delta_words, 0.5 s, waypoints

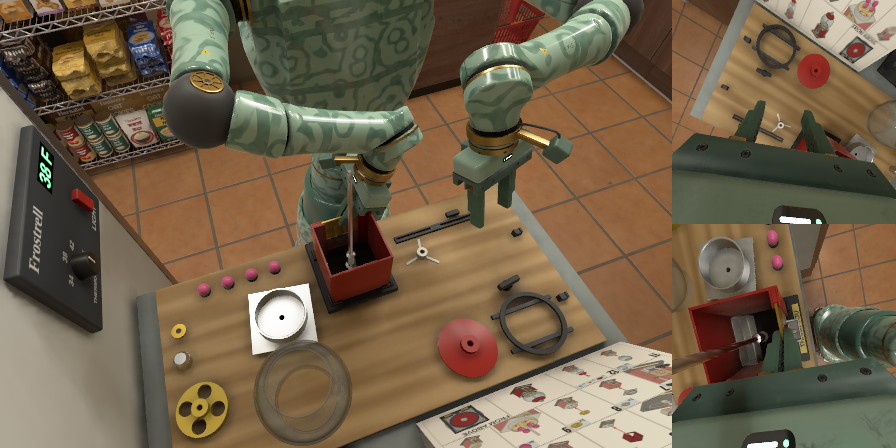R -10 656 444, -39 91 -14, -33 0 94, 3. L 222 533 371, 19 95 -25, -81 0 -59, 51. Base. Camera 792, -3 84 55, 100 4 0

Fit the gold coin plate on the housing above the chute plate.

R down 6 tipaway 0 close 3 L right 0 tipaway 0 B500500500
